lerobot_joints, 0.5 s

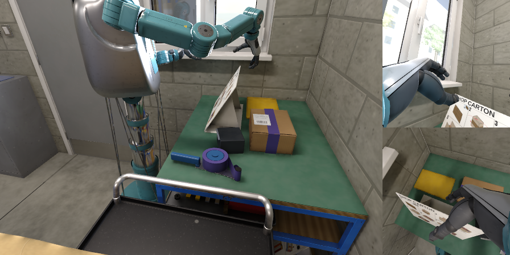R joints 69 15 -50 61 -114 85 -104, 576 -54 1184, -31 70 -65, 71 -28 -64, 96, tips 15 -9 124, 21 101 126, 4 104 125. L joints -25 1 -22 131 -82 -28 114, 398 143 1183, 89 -31 -33, -45 -64 -62, 55, tips 15 -12 125, 21 -82 126, 4 -82 125. Torso joints 504. Base. Camera 137 -1093 1409, 13 86 -49, 99 -17 -3
{"right_j1.pos": 69.0, "right_j2.pos": 15.1, "right_j3.pos": -49.7, "right_j4.pos": 61.3, "right_j5.pos": -113.7, "right_j6.pos": 84.6, "right_j7.pos": -103.7, "right_grip.pos": 100, "right_thumb_x.pos": 15.0, "right_thumb_y.pos": -9.1, "right_thumb_z.pos": 123.7, "right_index_x.pos": 20.8, "right_index_y.pos": 101.5, "right_index_z.pos": 125.6, "right_middle_x.pos": 4.3, "right_middle_y.pos": 103.6, "right_middle_z.pos": 125.4, "left_j1.pos": -25.3, "left_j2.pos": 1.4, "left_j3.pos": -22.4, "left_j4.pos": 131.3, "left_j5.pos": -82.1, "left_j6.pos": -27.5, "left_j7.pos": 113.9, "left_grip.pos": 58, "left_thumb_x.pos": 15.3, "left_thumb_y.pos": -11.7, "left_thumb_z.pos": 124.5, "left_index_x.pos": 21.3, "left_index_y.pos": -82.2, "left_index_z.pos": 125.8, "left_middle_x.pos": 3.9, "left_middle_y.pos": -82.0, "left_middle_z.pos": 125.2, "t1.pos": 503.8, "forward.pos": 0.0, "left.pos": 0.0, "turn_left.pos": 0.0}

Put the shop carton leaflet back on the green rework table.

{"right_j1.pos": 60.8, "right_j2.pos": 33.3, "right_j3.pos": -44.5, "right_j4.pos": 92.9, "right_j5.pos": -110.5, "right_j6.pos": 91.5, "right_j7.pos": -85.2, "right_grip.pos": 100, "right_thumb_x.pos": 14.9, "right_thumb_y.pos": -12.6, "right_thumb_z.pos": 122.5, "right_index_x.pos": 20.8, "right_index_y.pos": 105.9, "right_index_z.pos": 124.0, "right_middle_x.pos": 4.3, "right_middle_y.pos": 106.5, "right_middle_z.pos": 125.2, "left_j1.pos": -25.3, "left_j2.pos": 1.3, "left_j3.pos": -22.4, "left_j4.pos": 131.3, "left_j5.pos": -82.1, "left_j6.pos": -27.6, "left_j7.pos": 113.9, "left_grip.pos": 58, "left_thumb_x.pos": 15.5, "left_thumb_y.pos": -11.5, "left_thumb_z.pos": 124.5, "left_index_x.pos": 21.2, "left_index_y.pos": -82.2, "left_index_z.pos": 125.9, "left_middle_x.pos": 3.9, "left_middle_y.pos": -81.2, "left_middle_z.pos": 125.2, "t1.pos": 503.8, "forward.pos": 0.0, "left.pos": 0.1, "turn_left.pos": 0.0}
